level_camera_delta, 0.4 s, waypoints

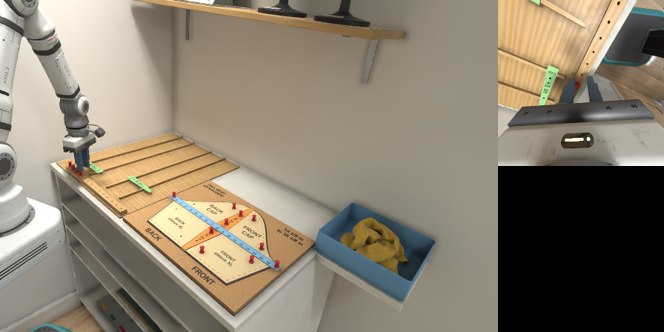R -533 592 1043, 1 100 -1, -19 -1 -98, 24. Base. Camera 665, 5 45 89, 99 -10 0

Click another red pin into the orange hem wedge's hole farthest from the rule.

R478509518500500501500 B500500500
